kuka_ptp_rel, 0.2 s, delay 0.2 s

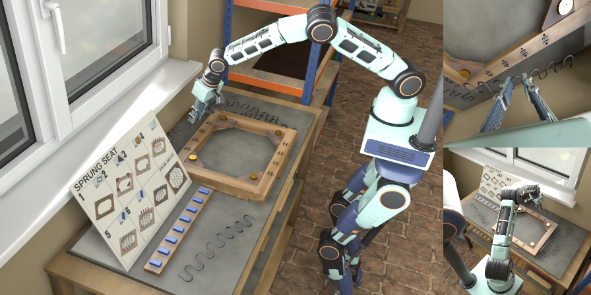R joints -28 55 -17 71 5 38 34, 709 163 133, 33 -9 -94, 29 96 2, 25. Torso joints 412. Base. Camera 125 1468 1070, 27 -75 -60, -93 -38 5

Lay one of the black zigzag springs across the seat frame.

PTP_REL {A1 -5.31, A2 -0.25, A3 -4.96, A4 2.90, A5 1.79, A6 3.45, A7 13.48}
GRIP(17.7)
